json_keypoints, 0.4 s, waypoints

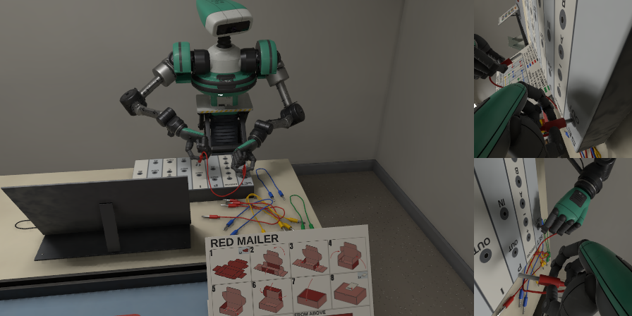R 602 -147 154, 74 14 -66, -17 99 1, 1, tips 17 34 106, 22 56 109, 6 45 63, -10 43 56, -22 41 51. L 604 18 88, 81 1 -58, 0 100 1, 2, tips 18 -34 106, 20 -57 109, 6 -45 62, -10 -43 56, -22 -42 51. Base. Camera 2003 -190 924, -87 11 -48, 13 99 0
{"right": {"points": [513.0, -163.1, 232.6, 603.6, -157.3, 153.4, 599.9, -136.3, 153.6], "thumb": [17.3, 34.2, 106.0], "index": [21.7, 56.3, 108.5], "middle": [6.2, 44.6, 62.9], "ring": [-10.0, 42.9, 55.5], "little": [-21.8, 41.3, 50.8]}, "left": {"points": [506.2, 17.6, 157.3, 603.9, 29.4, 87.6, 603.9, 7.1, 87.4], "thumb": [17.8, -33.8, 106.4], "index": [20.4, -57.1, 108.7], "middle": [6.3, -45.2, 62.3], "ring": [-10.3, -43.5, 56.2], "little": [-22.1, -41.5, 50.5]}, "base": [0.0, 0.0, 0.000]}

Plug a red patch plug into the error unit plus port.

{"right": {"points": [514.3, -162.4, 232.1, 604.7, -155.9, 152.8, 601.3, -136.2, 153.0], "thumb": [18.3, 44.1, 101.0], "index": [20.8, 44.3, 100.7], "middle": [6.3, 44.6, 62.8], "ring": [-10.2, 42.7, 55.5], "little": [-21.4, 41.3, 50.8]}, "left": {"points": [506.4, 17.3, 139.5, 603.9, 28.2, 69.7, 603.9, 8.3, 69.4], "thumb": [20.6, -51.5, 96.3], "index": [22.4, -39.6, 96.6], "middle": [6.3, -44.3, 62.9], "ring": [-10.8, -43.0, 55.6], "little": [-21.8, -41.6, 51.0]}, "base": [0.2, -0.4, 0.001]}
